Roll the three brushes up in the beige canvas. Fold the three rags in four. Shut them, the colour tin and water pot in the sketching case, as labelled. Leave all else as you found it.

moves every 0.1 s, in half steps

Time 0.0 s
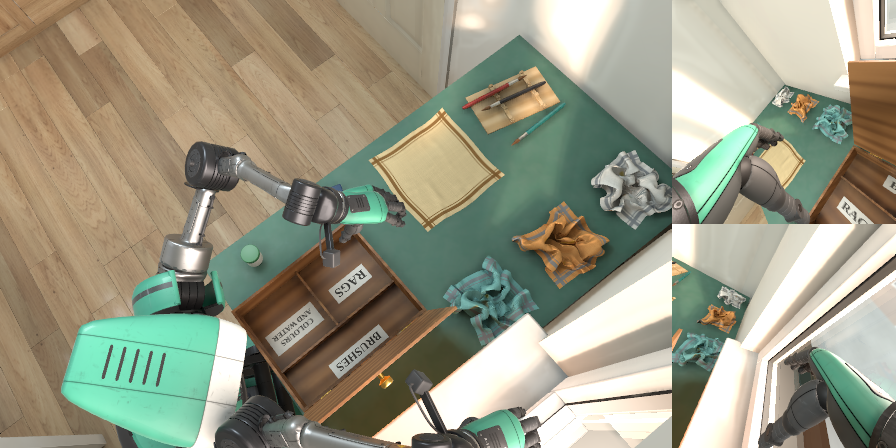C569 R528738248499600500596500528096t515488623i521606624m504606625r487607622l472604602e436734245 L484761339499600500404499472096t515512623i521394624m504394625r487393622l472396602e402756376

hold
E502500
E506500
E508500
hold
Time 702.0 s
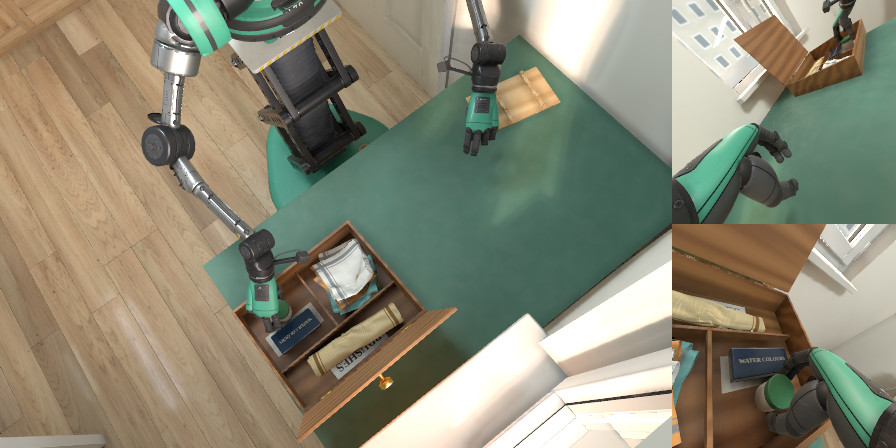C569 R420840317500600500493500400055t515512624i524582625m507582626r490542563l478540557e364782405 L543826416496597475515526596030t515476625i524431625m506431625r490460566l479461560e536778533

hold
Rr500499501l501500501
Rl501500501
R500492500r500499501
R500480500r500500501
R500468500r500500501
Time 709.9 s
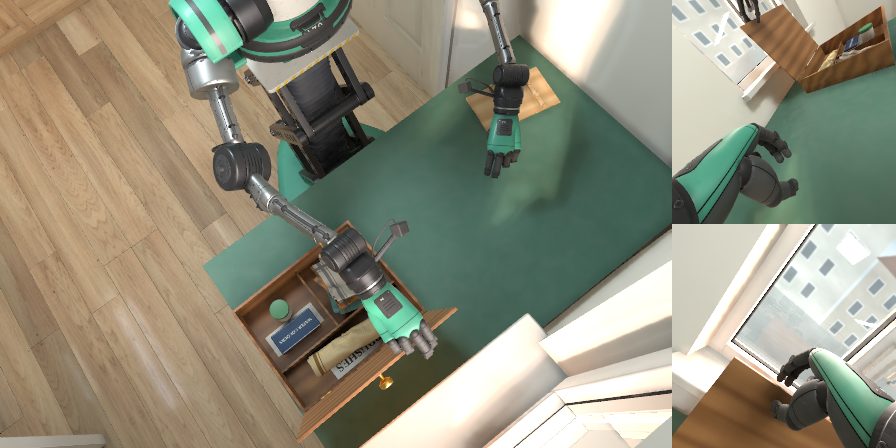C569 R504761286527590465555456429027t515527624i523569625m506570625r490540565l479539559e418754374 L554826401496597475515526596030t515476625i524431625m506431625r490460566l479461560e547778518

R498520504t500502500i500498500m500499500r500500501l500500501
R497518505t500504499i500497500m500498500r500500499l500500499
R495514507t499500500i500498500m500497500r500500501l501500500
R494502508t500504499i500498499r500500499l500500499
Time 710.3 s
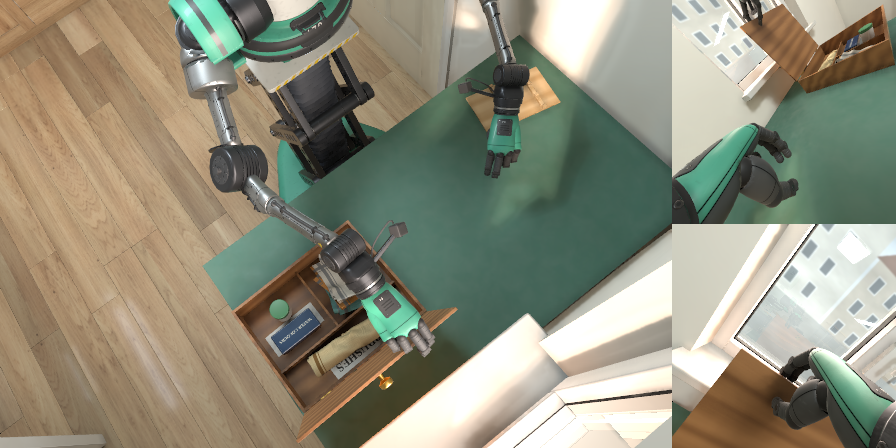C569 R503765287527590465555456429020t515531623i523565625m506566625r490540565l479539559e416756374 L554826400496597475515526596030t515476625i524431625m506431625r490460566l479461560e547778518

R492496512t499497502i500500501m500500501r500500501l500500501
R489496515t500500501i500499500m499500500
R486496514499500498500t500505499i500497500m500498499r500500498l500500499
R484496519t500499500i500498500m500499500r500500501l501500500
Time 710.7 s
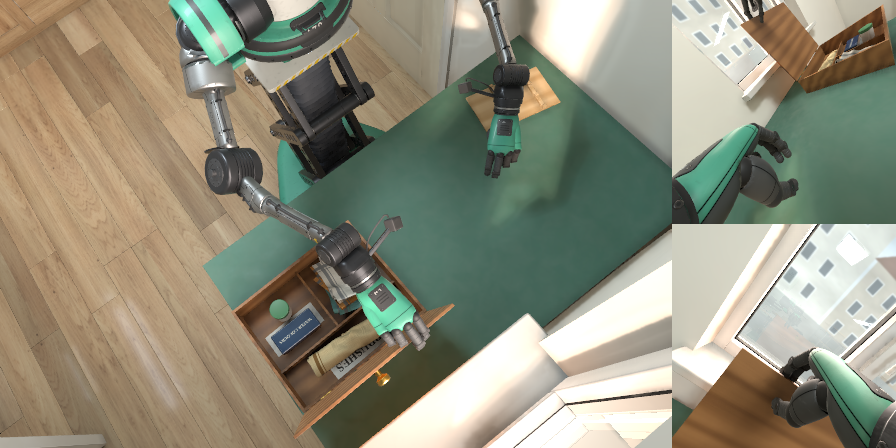C569 R501764290527589465555455429017t515533624i524565625m506565624r490540565l478539559e412759374 L554826400496597475515526596030t515476625i524431625m506431625r490460566l479461560e547778518

R483496520t500498500r500500501
R482494523499500498500i500501500m500500501l500500501
R479496525i500499500
R478496527499500498500
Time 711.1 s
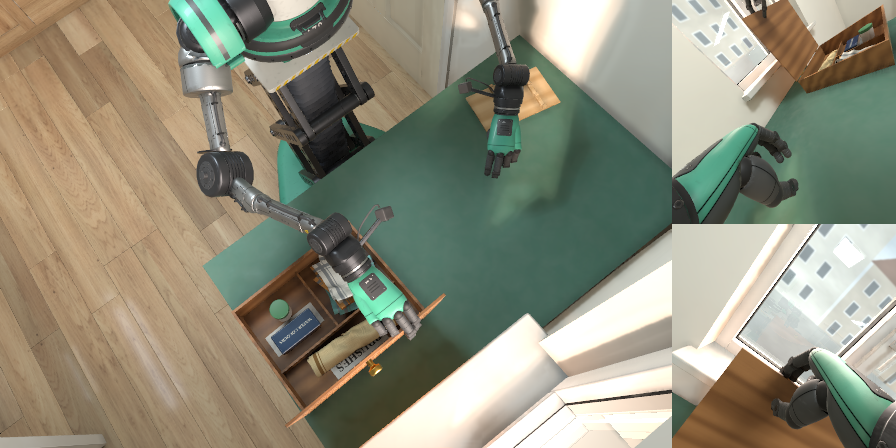C569 R498763294528589464554454430021t515529624i524565626m506565625r490540566l479539560e407762374 L554826400496597475515526596030t515476625i524431625m506431625r490460566l479461560e547778518

R476496528t500504499i500496499m500498499r500500499l500500499
R478498529499500498500t501507499i499495499m500497499r500500497l501500497
R476500531497500500500t501509498i499495499m500496499
R477500532497498500500m500497499r500500497l501501497
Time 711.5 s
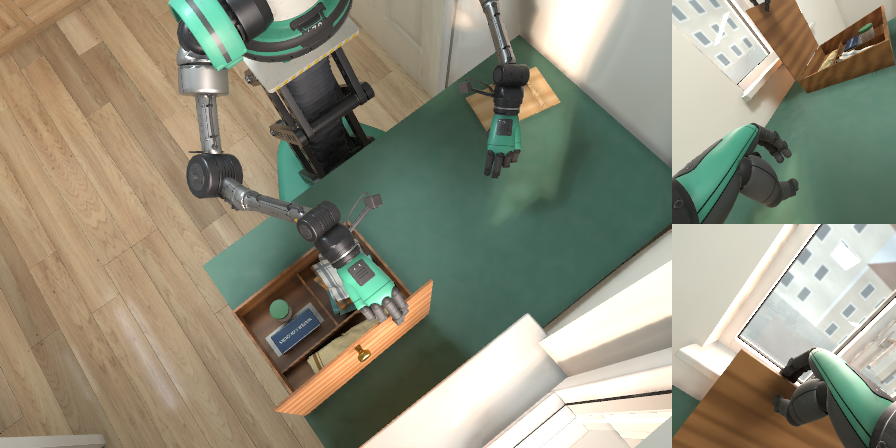C569 R492763301529588462554452431010t516536623i523561625m506562624r490540564l479539557e400766375 L554826400496597475515526596030t515476625i524431625m506431625r490460566l479461560e547778518

R476502531499498498500t499495502i501502501m500501501r500500502l500500502
R475502529499500498500t499493502i501504501r500500502l500500502
R476502528499500498500l500499502
R479502525499500498500i500501500r500500501l500500501
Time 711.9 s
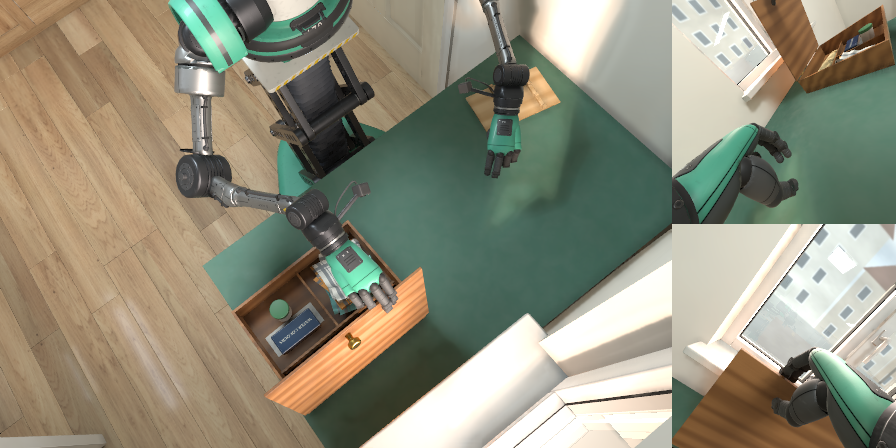C569 R488763307530587461554451431018t515531624i524564626m506563626r490540565l479539559e392769377 L554826401496597475515526596030t515476625i524431625m506431625r490460566l479461560e547778518

R489502517l500500501
R495502507
hold
hold
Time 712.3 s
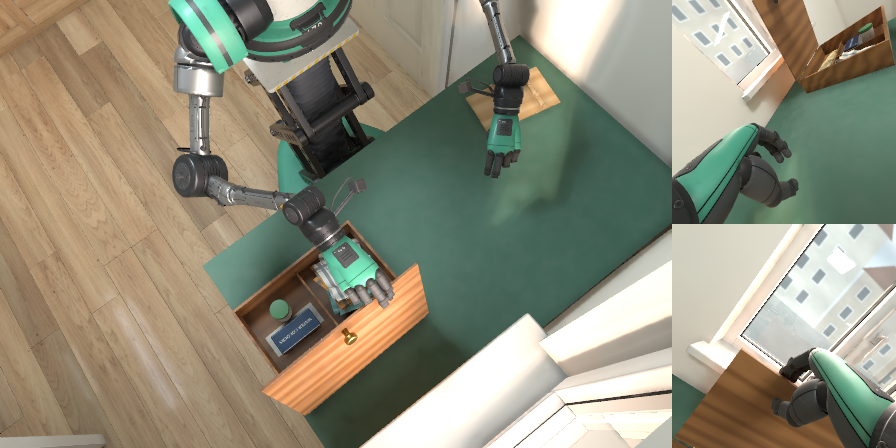C569 R487764308530587461554451431018t515530624i524564626m506563626r490540566l479539559e390770378 L554826401496597475515526596030t515476625i524431625m506431625r490460566l479461560e547778518

R492502512i500499500e483500501
R482504523499500498500e468504506
R475508532497500497500
R472508534m500499500
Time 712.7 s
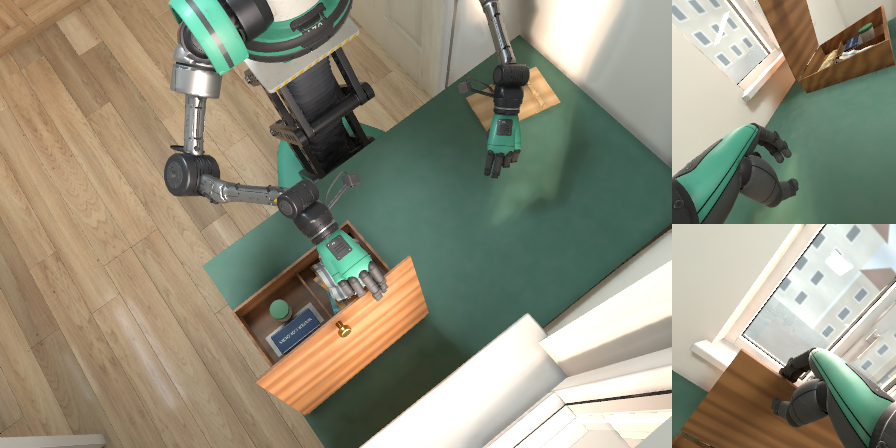C569 R483765313532586460553449432018t515530624i524563626m506564626r490540566l479539559e385771379 L554826400496597475515526596030t515476625i524431625m506431625r490460566l479461560e547778518

R471512537499500498500
R472514534497500500500
R472516534496500498500
R473518536t500501500
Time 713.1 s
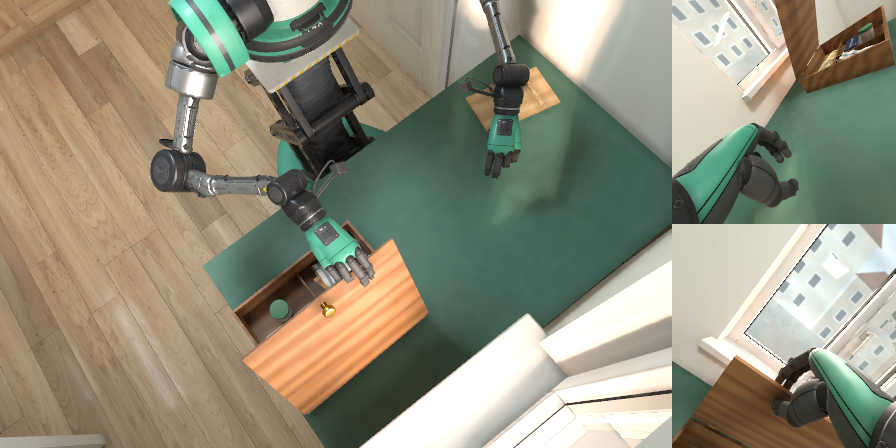C569 R477768320533585458552447433018t515530625i524563626m506563626r490540566l479539559e376773383 L554826401496597475515526596030t515476625i524431625m506431625r490460566l479461560e547778518

R474518535499500498500
R474520535499500498500
R473522533499500498500
R475524532499500498500
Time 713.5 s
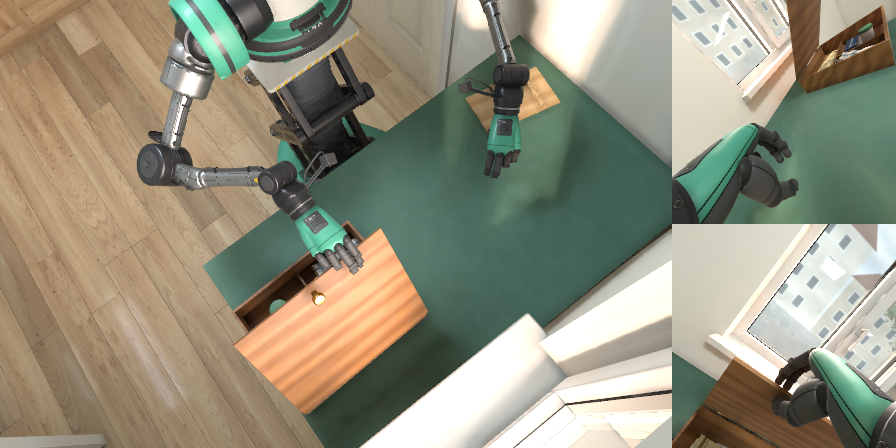C569 R472772327534584457551445434017t515531625i524563626m506563626r490540566l479539559e367774387 L554826401496597475515526596030t515476625i524431625m506431625r490460566l479461560e547778518

R476524531496500498500
R476524531e457492523
R476528531499500498500
R476528531499500498500
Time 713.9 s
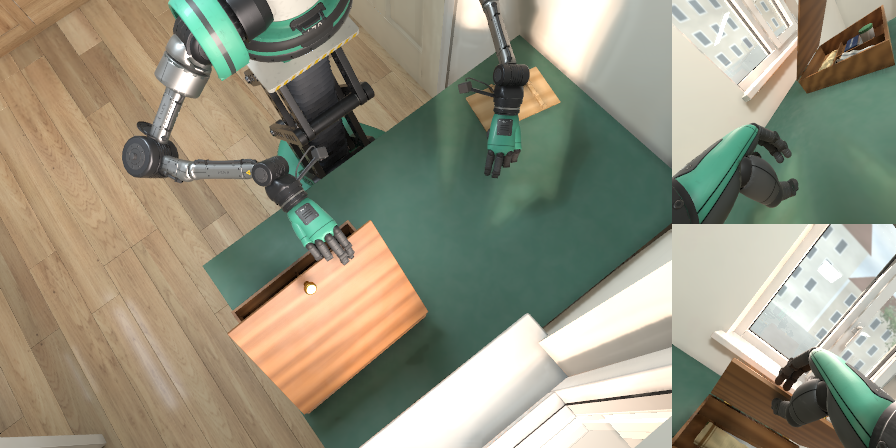C569 R467777333535582455550443435017t515530625i524563626m506563626r490540566l479539559e359773392 L554825400496597475515526596030t515476625i524431625m506431625r490460566l479461560e547778518

R478532529499500498500
R478530529496500498500
R478532527
R479534525499500498500t500502500
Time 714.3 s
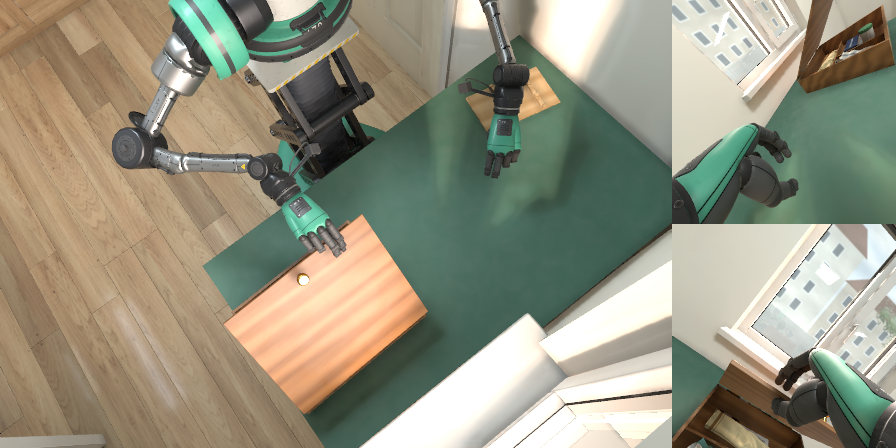C569 R462784339536581454550442436017t515530625i524563626m506563626r490540566l479539559e352773398 L554826401496597475515526596030t515476625i524431625m506431625r490460566l479461560e547778518

R479534525499500498500t500502499
R479536525497500497500
R481536524
R482538523497500500500
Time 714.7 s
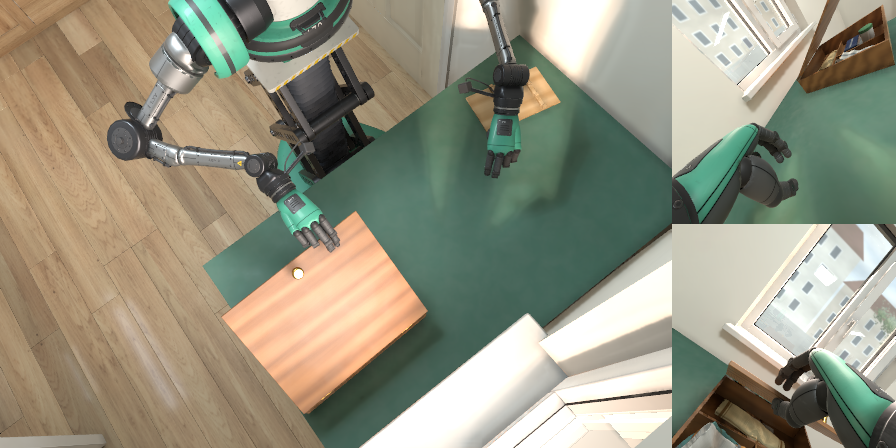C569 R458791344537580453549440437017t515531624i524563626m506563626r490540566l479539559e347775406 L554826401496597475515526596030t515476625i524431625m506431625r490460566l479461560e547778518

R486534520497500500500e485510531
R487532516499500498500
R489528515499500498500
R490530513499500498500
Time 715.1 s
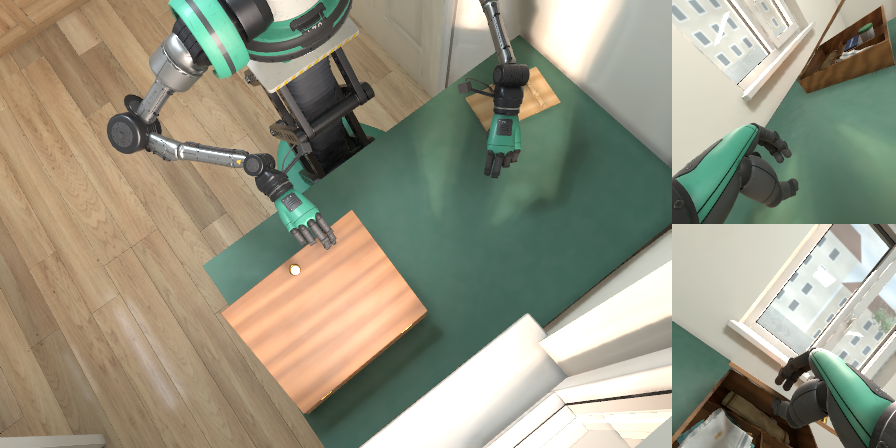C569 R456797347538579452548439438017t515531624i524563626m506563626r490540566l479539559e345777413 L554826401496597475515526596030t515476625i524431625m506431625r490460566l479461560e547778518

R492526512
R492522509
R495512507t501501500
hold
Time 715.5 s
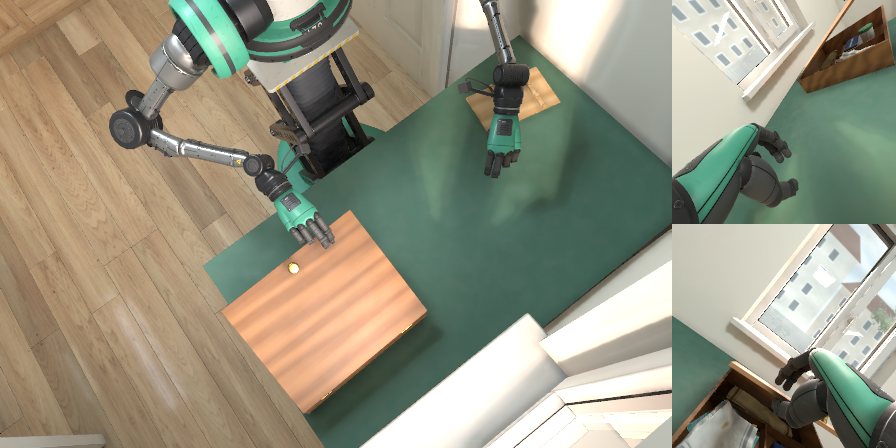C569 R454802349538578451548438438017t515531624i524563626m506563626r490540566l479539559e344779417 L554825401496597475515526596030t515476625i524431625m506431625r490460566l479461560e547778518

R500500500
hold
R498502501t500501500i500501500m500501500
R497512505t500501500
R494524508
R491530511499500498500t500501500
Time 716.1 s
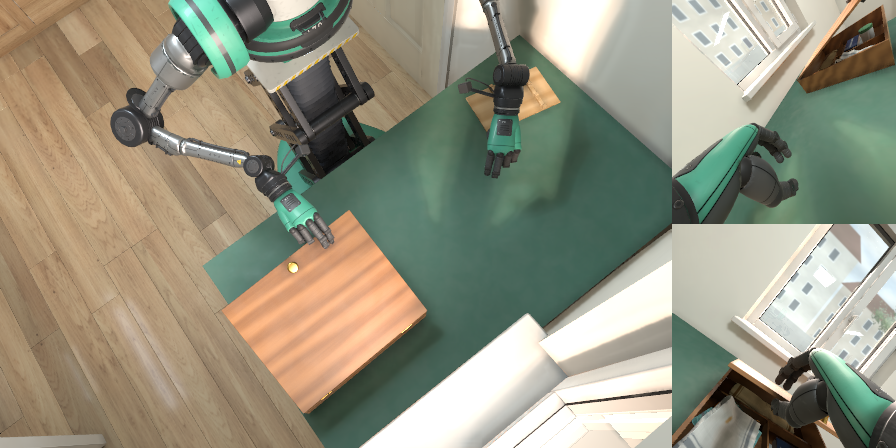C569 R453805350538578451548438438019t515530625i524564626m506564626r490540566l479539559e344781420 L554826400496597475515526596030t515476625i524431625m506431625r490460566l479461560e547778518

R491532511t500501500m500501500
R493534511
R493534511t500500499e502512524
R494534508e503512526
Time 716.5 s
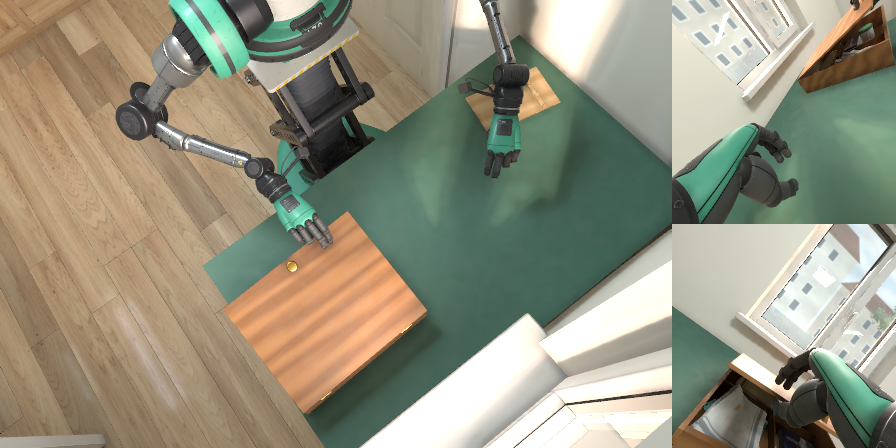C569 R452812353539578451548437439020t515529624i524564626m506564626r490540566l479539559e344784426 L554826401496597475515526596030t515476625i524431625m506431625r490460566l479461560e547778518

R494532508499500498500i500501500e506514529
R495530507t500501500e507516530
R495530507e509516526
R497526505e508514522
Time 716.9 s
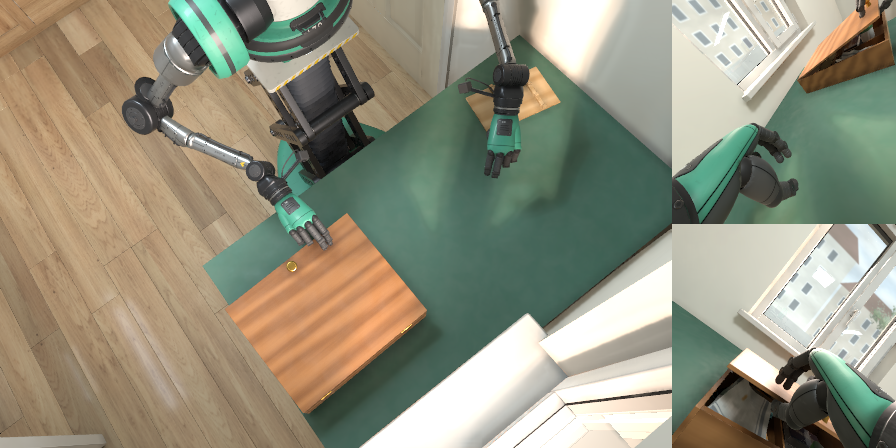C569 R451818354539577450547436439021t515528624i524565626m506564626r490540566l479539559e346787432 L554826401496597475515526596030t515476625i524431625m506431625r490460566l479461560e547778518

R497524505t500501500m500501500e507512520
R498520504e507510518
R497518503e507508515
R498514501497500500500e506508513
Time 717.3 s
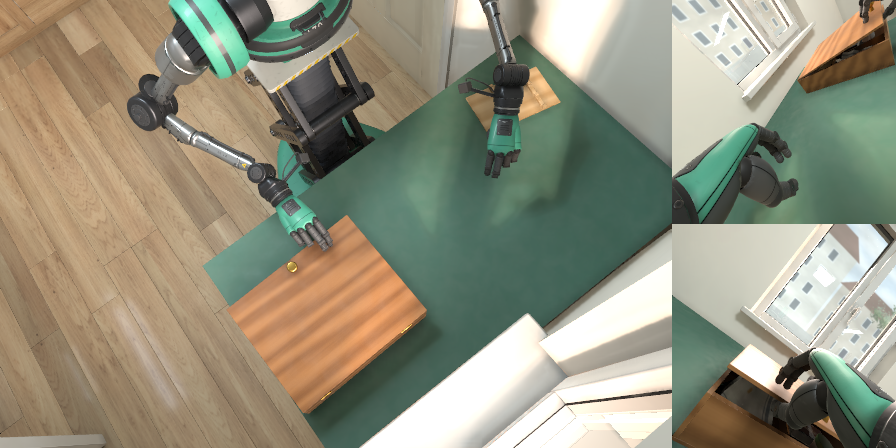C569 R450823355539577450547436439022t515528625i524565626m506565626r490540566l479539559e348790436 L554825401496597475515526596030t515476625i524431625m506431625r490460566l479461560e547778518

R498512501e506508513
R498512501e506508513
R498512501
hold
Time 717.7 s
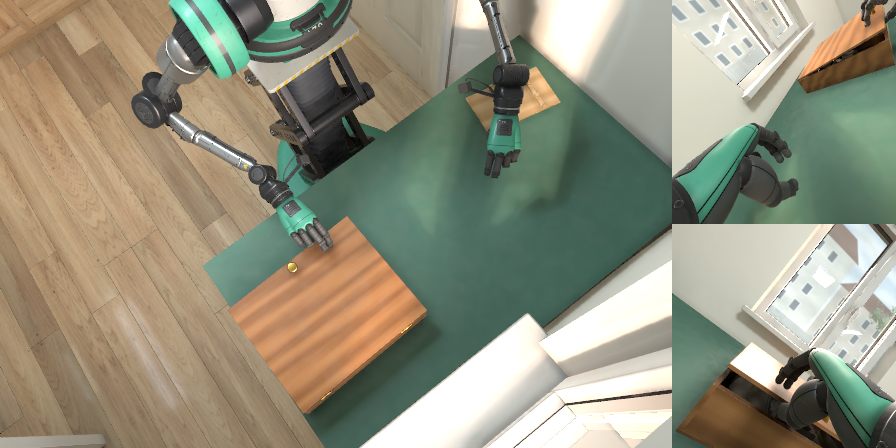C569 R450826355539577449547436440022t515528625i524565626m506565626r490540566l479539559e349791439 L554826401496597475515526596030t515476625i524431625m506431625r490460566l479461560e547778518

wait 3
Rt500502500
R498498501
hold
Rt500502499
hold
hold
R500500503
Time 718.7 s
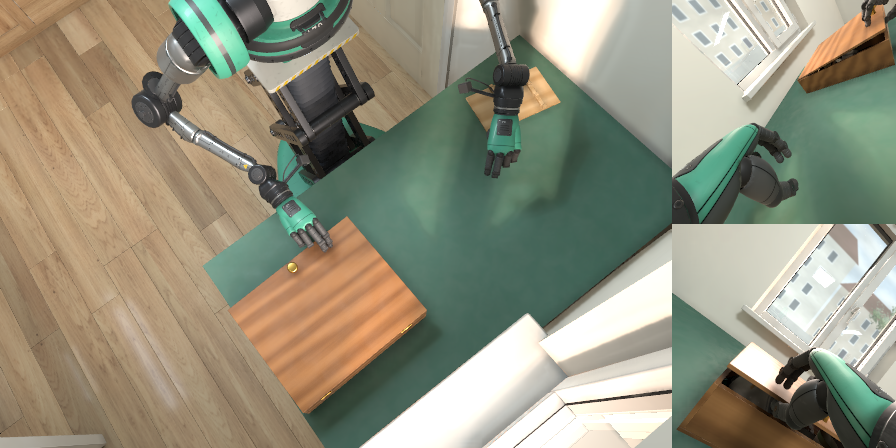C569 R450826355539577449547436440022t515528624i524565626m506565626r490540566l479539559e349791439 L554826401496597475515526596030t515476625i524431625m506431625r490460566l479461560e547778518

R498504504
R498506504
R497506503t500502500
R495504504
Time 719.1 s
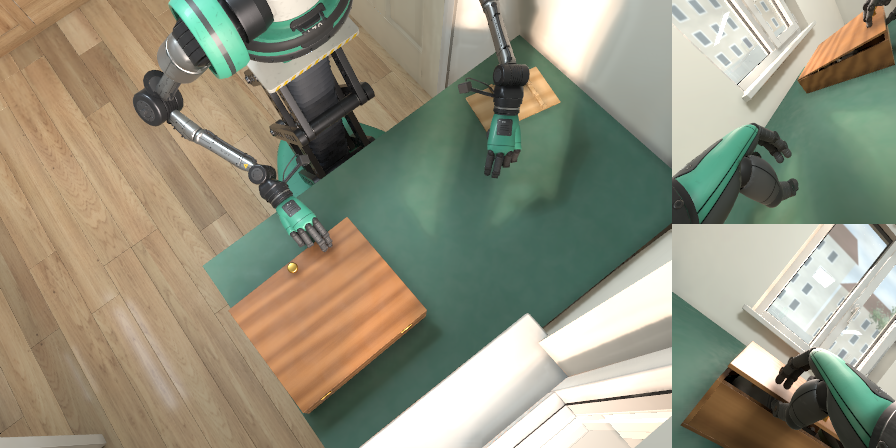C569 R450827356539577449547436440021t515528624i524565626m506565626r490540566l479539559e350792441 L554826401496597475515526596030t515476625i524431625m506431625r490460566l479461560e547778518

R495504504
R497502505
R497502505
R497502505
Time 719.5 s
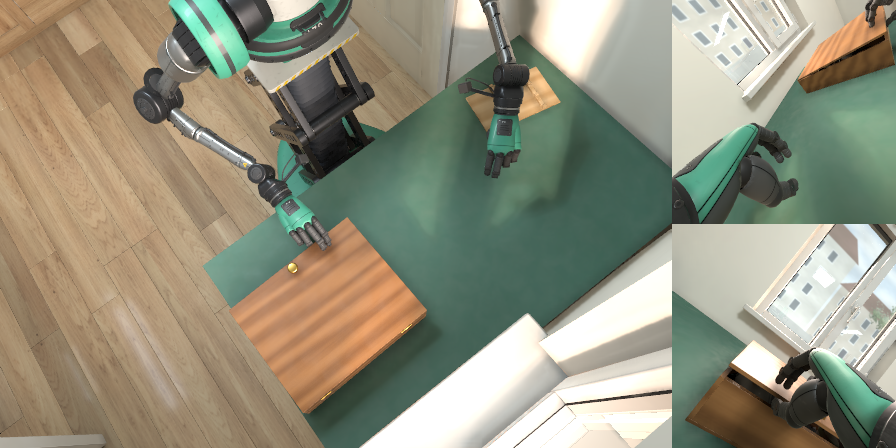C569 R449827357539577449547436440019t515530624i524565626m506565626r490540566l479539559e350792443 L554826401496597475515526596030t515476625i524431625m506431625r490460566l479461560e547778518

R495502504
R495502504t500499500
R497504505t500498500
R498504504t500497501
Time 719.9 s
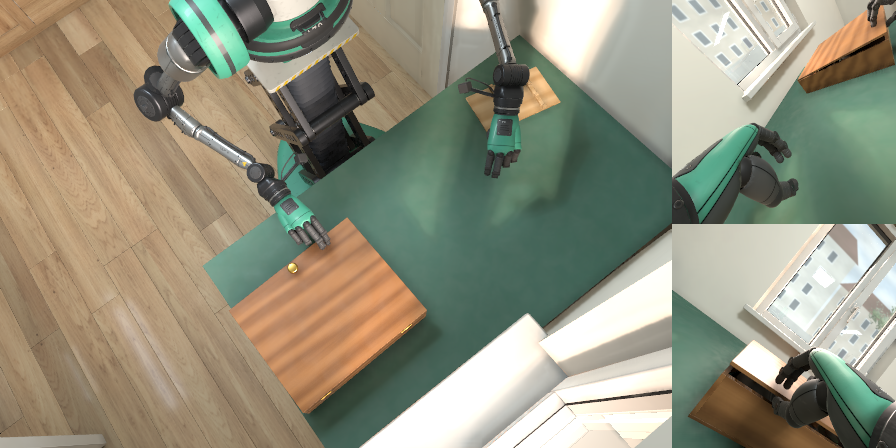C569 R448828357540576449547436440018t515532624i524565626m506565626r490540566l479539559e350792444 L554826401496597475515526596030t515476625i524431625m506431625r490460566l479461560e547778518

R498504504t500496501
R495506504t500494501
R495506504t500493501
R497506505t500493501
